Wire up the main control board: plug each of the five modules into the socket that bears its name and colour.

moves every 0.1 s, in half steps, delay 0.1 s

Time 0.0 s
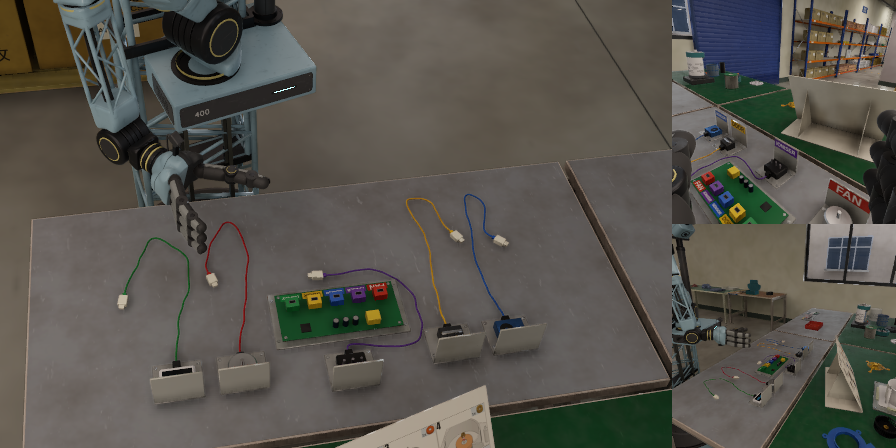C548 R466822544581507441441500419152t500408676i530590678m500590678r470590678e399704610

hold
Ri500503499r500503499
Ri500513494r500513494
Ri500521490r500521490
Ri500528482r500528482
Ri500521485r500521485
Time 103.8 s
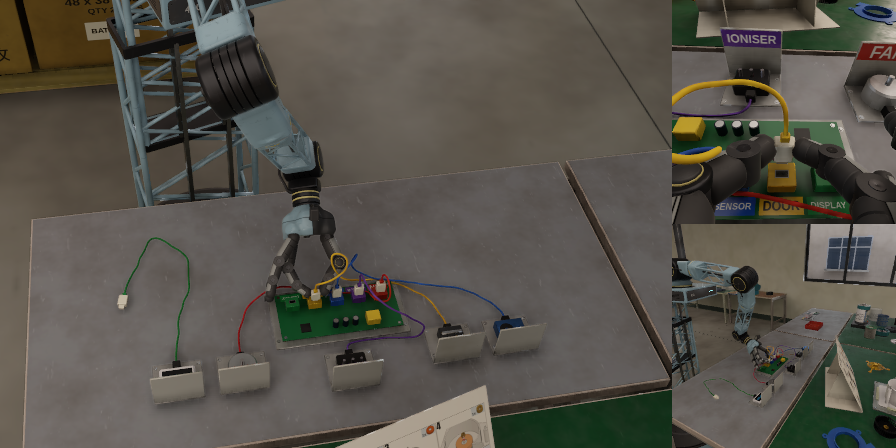C548 R509877541513549414401500486012t500481675i530595676m500517677r470596676e472745547

R500502506
R498504512
R498506512
R500506506
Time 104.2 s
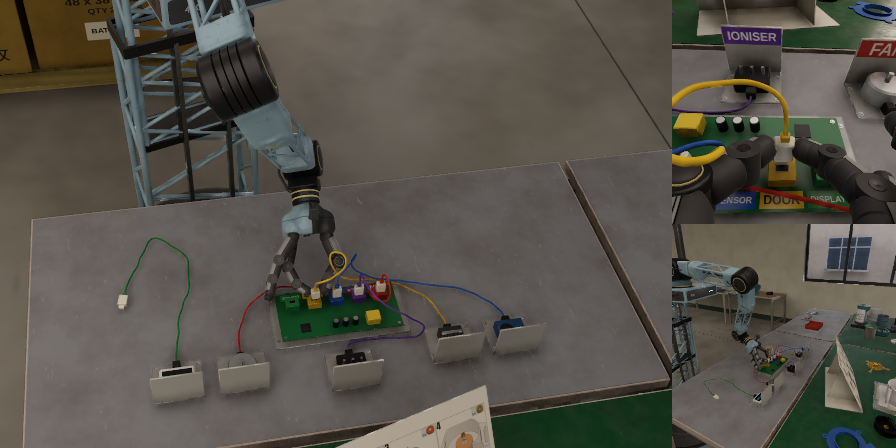C548 R509878543513549414401500486012t500481675i530595676m500517677r470596676e472746547

R499506502
R499508502
R499508502
R499508502
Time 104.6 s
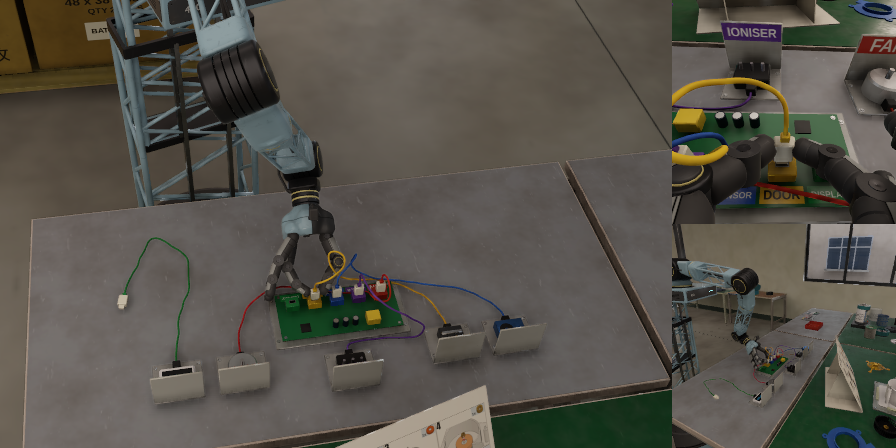C548 R509879543513549414401500486012t500481675i530595676m500517677r470596676e473747547

R500508500
R500508500
hold
hold
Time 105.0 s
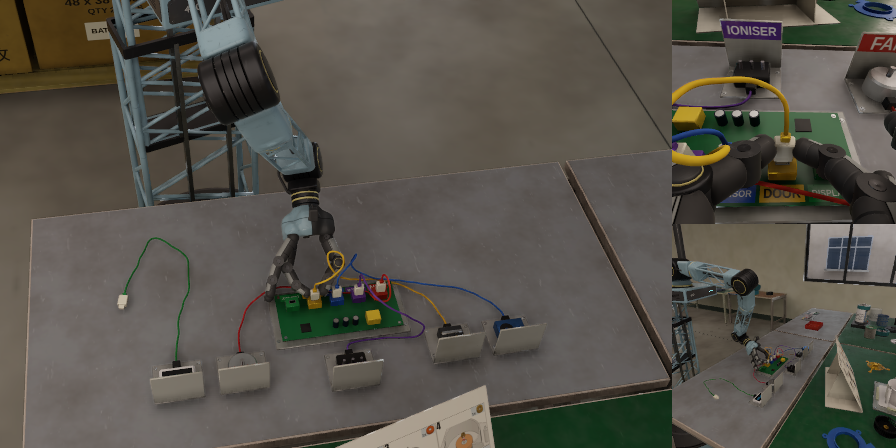C548 R509880544513548413401500486012t500481675i530595676m500517677r470596676e473748547

hold
R499508502
hold
R499508504
R499508504
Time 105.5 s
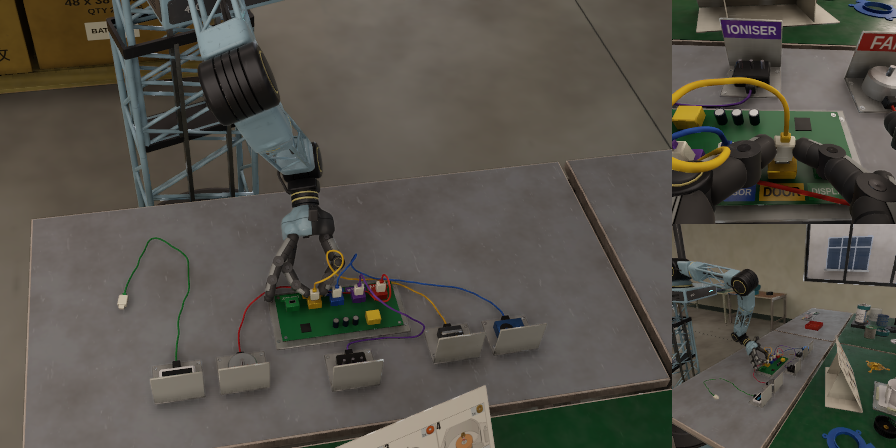C548 R509880544513548413401500486012t500481675i530595676m500517677r470596676e473749547

hold
R499508502
hold
hold
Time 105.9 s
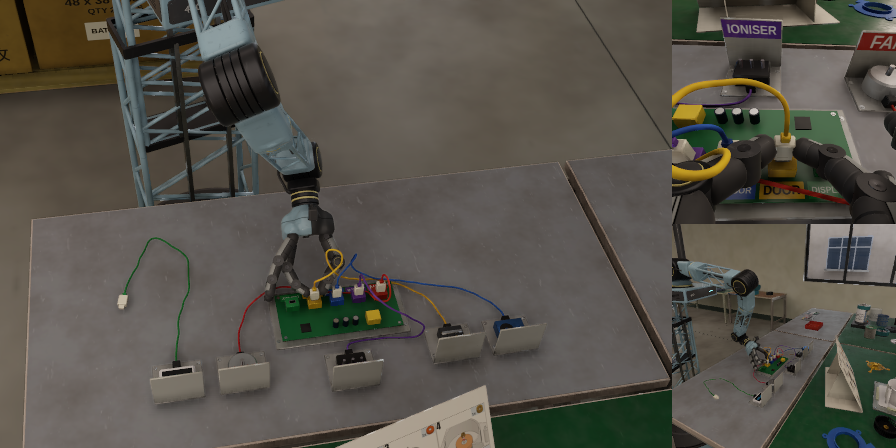C548 R509880544513548413401500486012t500481675i530595676m500517677r470596676e473749548

hold
R499508502
R499512502
R500514500
R500518500
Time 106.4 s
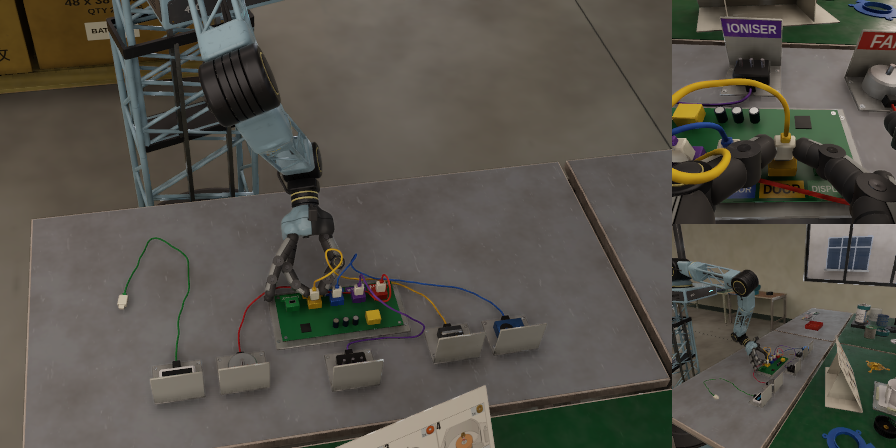C548 R509881544513548413401500486012t500481675i530595676m500517677r470596676e473750548

R500520500
R500520500
hold
hold
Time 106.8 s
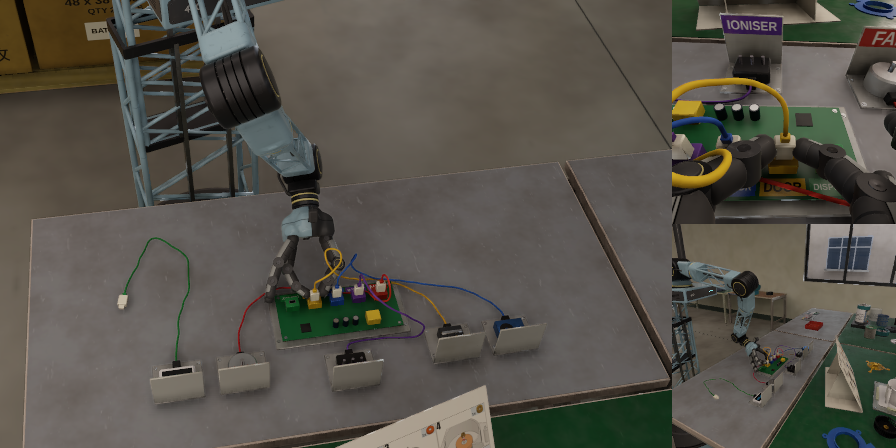C548 R509882544513548413401500486012t500482674i530595676m500517677r470596676e474751548

R500508500
R500502500
R498498499
R498496499
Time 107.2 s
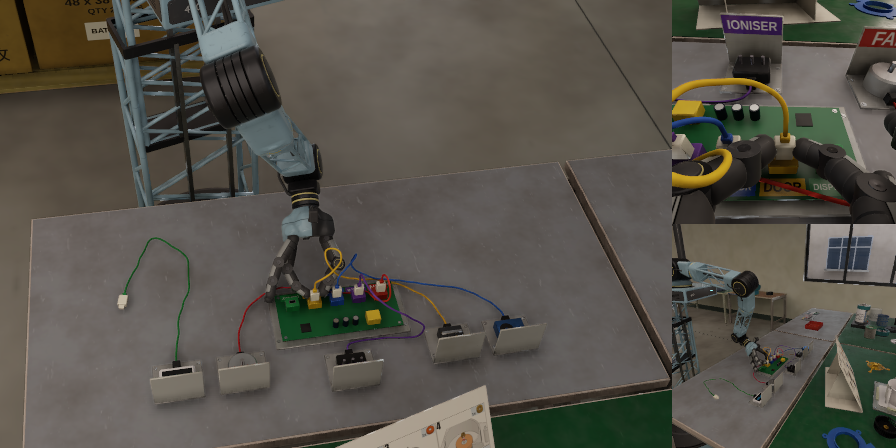C548 R509882544513548413401500486012t500481674i530595676m500517677r470596676e474751548

R500496500
hold
hold
R499504502
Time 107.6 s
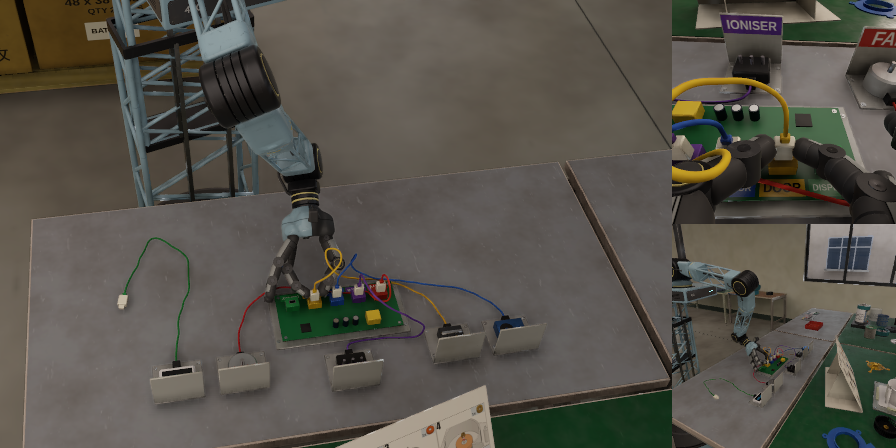C548 R509881544513549414401500486012t500481675i530595676m500517677r470596676e473750548

R499510502
R499512502
R500512500
R500508500t500515494i500507496m500476489r500507497
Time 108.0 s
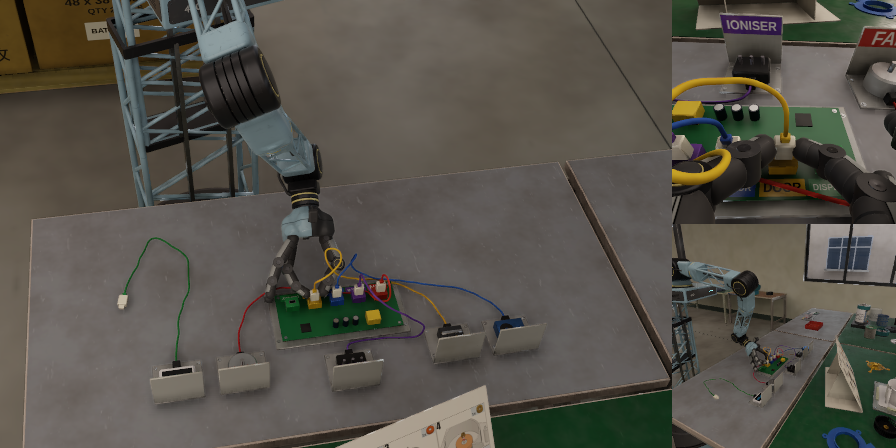C548 R509882544513548413401500486012t500481675i530595676m500517677r470596676e473751548

R500504500t500504498i500517491m500491497r500520489
Rt500495501i500522486m500504501r500519489
Rt500494501i500520486m500505501r500516489
Rt500494501i500514489m500506501r500512490
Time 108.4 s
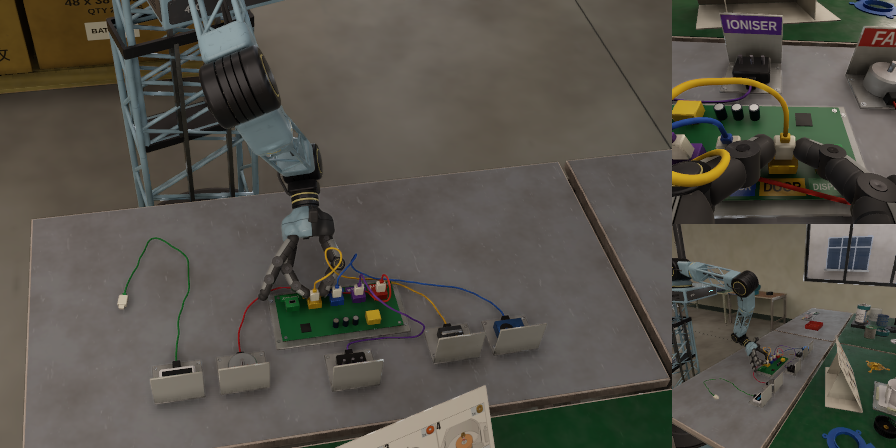C548 R509882544513548413401500486015t500480675i530609669m500518677r470611668e473751548

R500500500t500494501i500510492m500505501r500510491
R498496506t500491502m500504501
R498492514t500491501r500504497
R497484528t500492501
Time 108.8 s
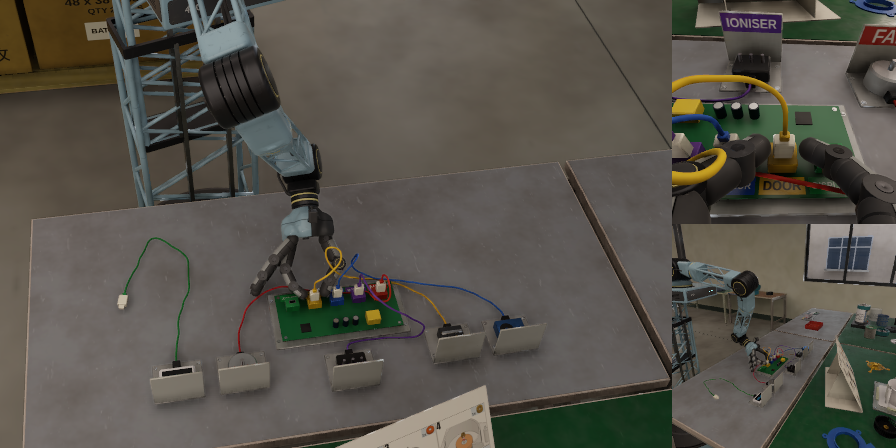C548 R508882545513549414401500486026t500475675i530624657m500524678r470623658e473751548

R494476542
R489470553t500499500
R483466558t500503500e515500505
R477466558e509502503
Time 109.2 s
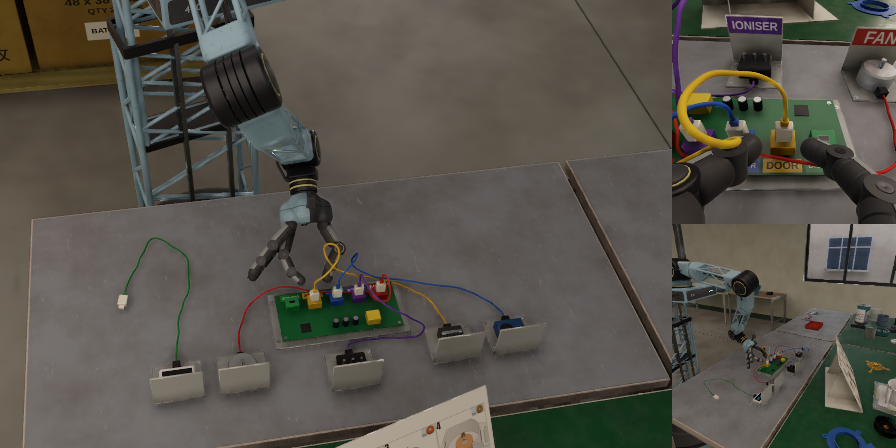C548 R507877553513549414401500485033t500468676i530625657m500525678r470625657e474750548

R469466555
R455468546501502503500t500502500
R445470539505500504500
R439474526515494513500
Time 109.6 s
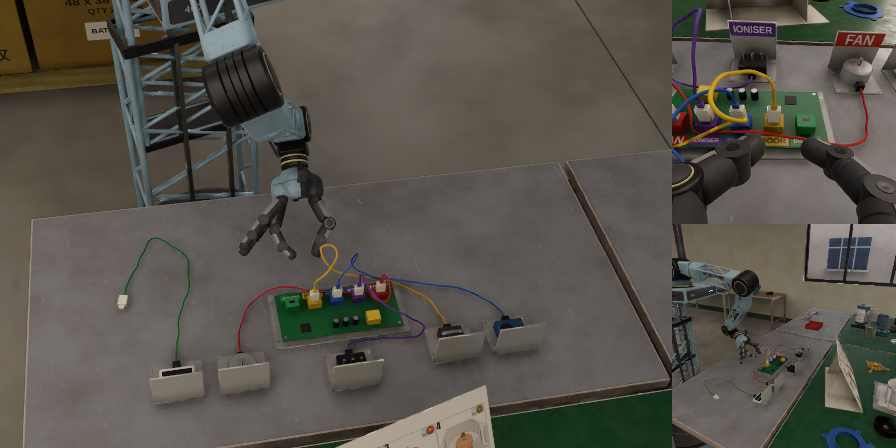C548 R502871563513549414401500485030t500471676i530625657m500525678r470625657e474750548

R434476516525488525500
R429478504534478537500
R427480499541472543500e377372485
R427484493544466546500e323372488
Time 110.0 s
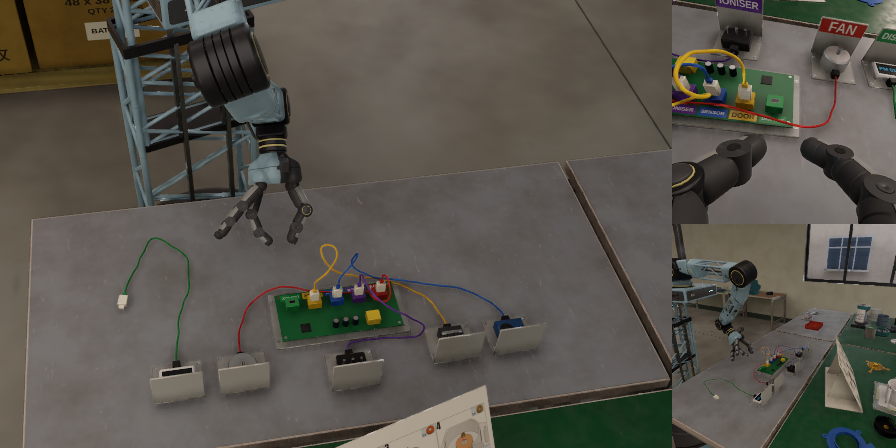C548 R488866568511564424404488476030t500472676i530625657m500525678r470625657e469734546

R422486489548458545500e311366505
R418486486548450541500e339356522
R427490484543450535500e379372534
R432494482538448531500e446382537
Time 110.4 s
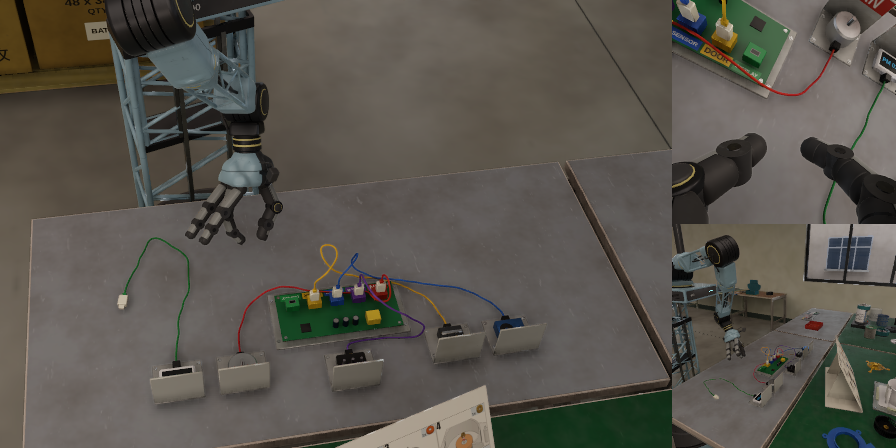C548 R473863566505585447421471446030t500472676i530625657m500525678r470625657e437709546

R432494477537444529500e502384539
R430494477534440526500e532400536
R430496475529436522500e543422529
R428500474523434518500e539448521
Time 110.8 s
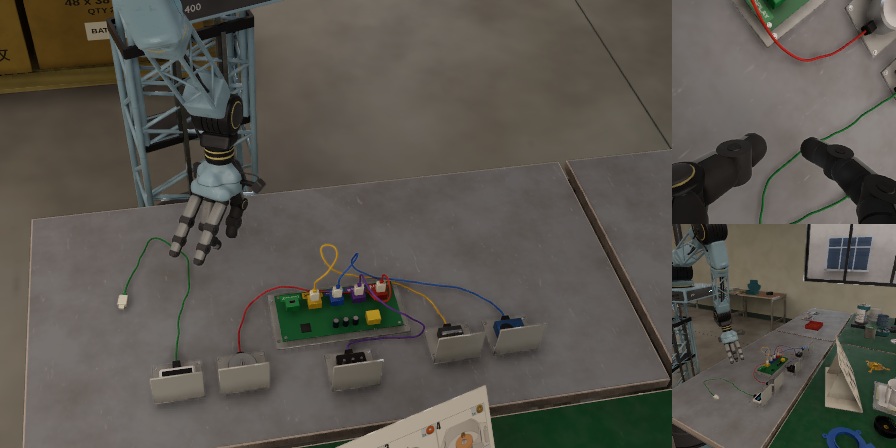C548 R459863563502596471455475414030t500472676i530625657m500525678r470625657e432688553

R428502474520432517500e531466514
R428504476513432517500e515484507
R430504475508430515500e506492502
R430506477503430511500e496502499
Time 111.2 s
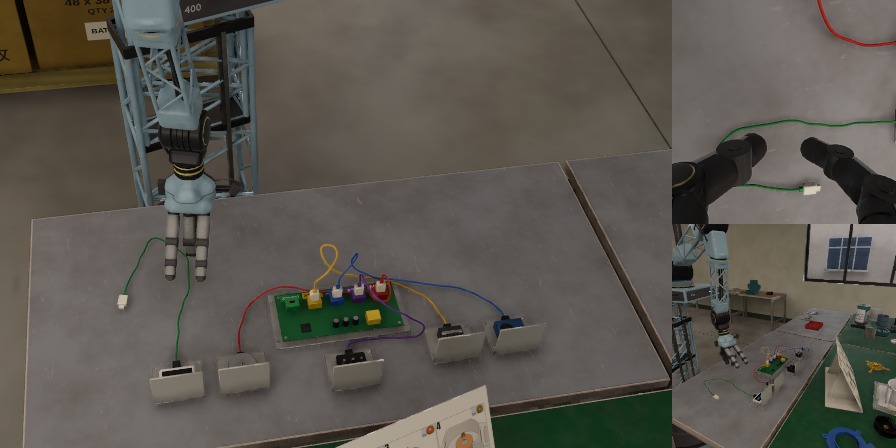C548 R444864559501599485504485401030t500472676i530625657m500525678r470625657e437680556

R430508477501430511500e488506498
R432510477501430511500e482510496
R432510476500430513500e482512496
R433512474498430512500e483516494
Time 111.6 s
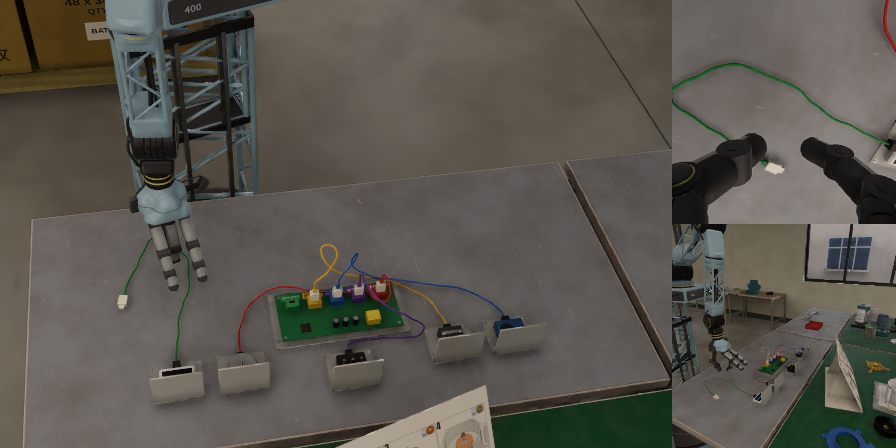C548 R432865554501599486547488413030t500472676i530625657m500525678r470625657e434681556

R433514474498430512500
R435518474498430512500
R437522473498432512500
R446526474496438511500
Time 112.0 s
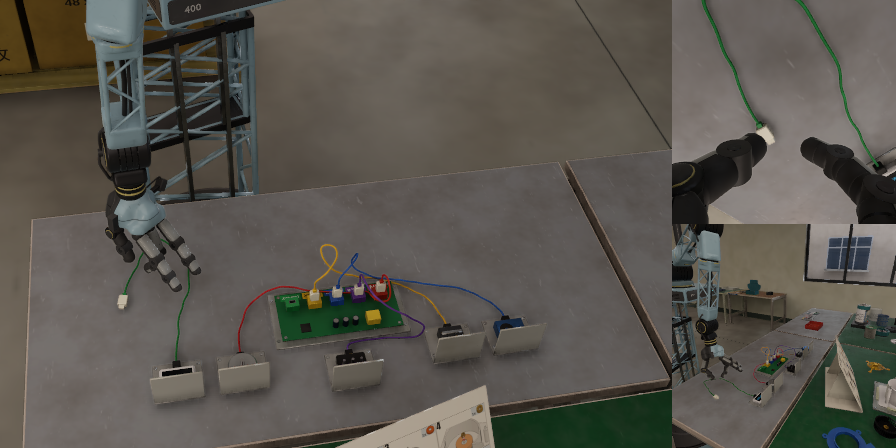C548 R416868548500599485588493453030t500472676i530625657m500525678r470625657e430685555

R457528477494446511500
R476526484493462508500
R489520490492476506500
R497510495
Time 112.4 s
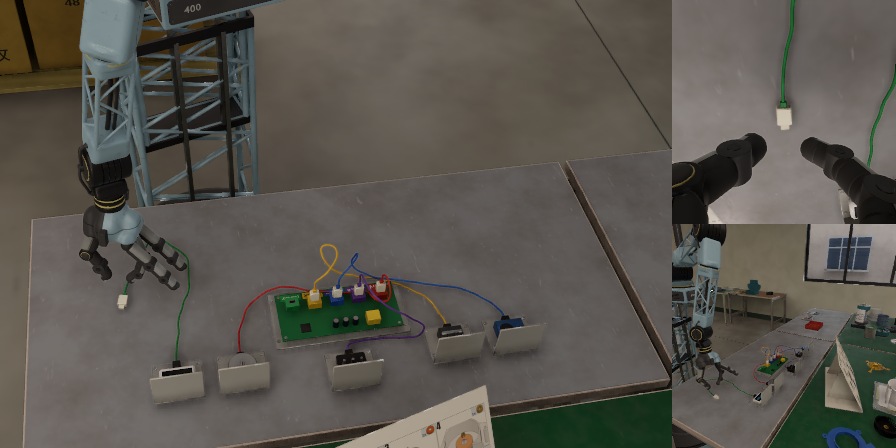C548 R407874544499598482599499490030t500472676i530625657m500525678r470625657e431692551

hold
R500500500499500502500
hold
hold
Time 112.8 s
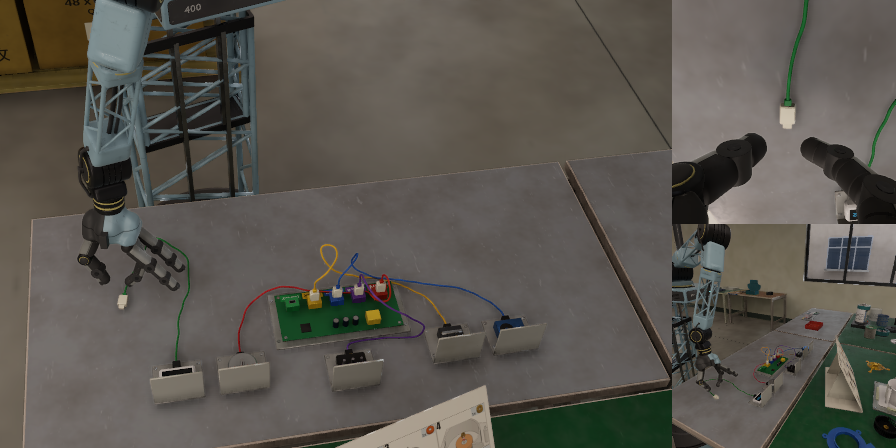C548 R406875543499598479600500495030t500472676i530625657m500525678r470625657e435695550

R503508499504500499500
R503520499509498499500
R504532499515498499500
R503540497521496501500
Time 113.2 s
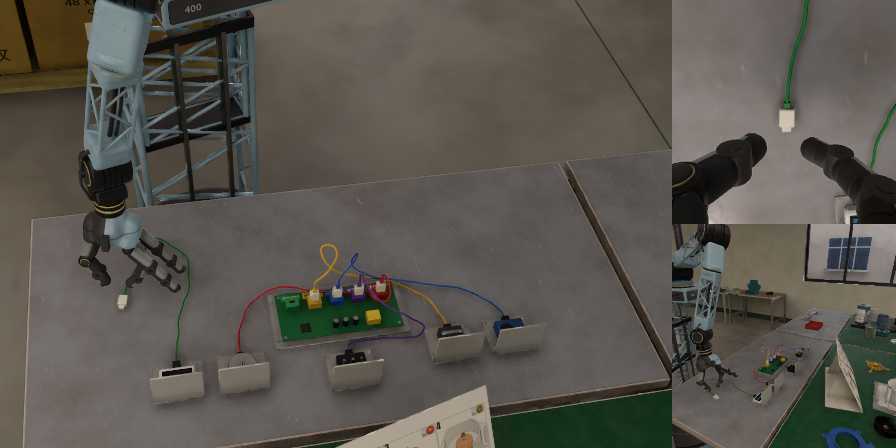C548 R407877543499598482600500496030t500472676i530625657m500525678r470625657e433696550

R503544497521494499500
R501544498519496500500
R498538499511498499500
R503530499
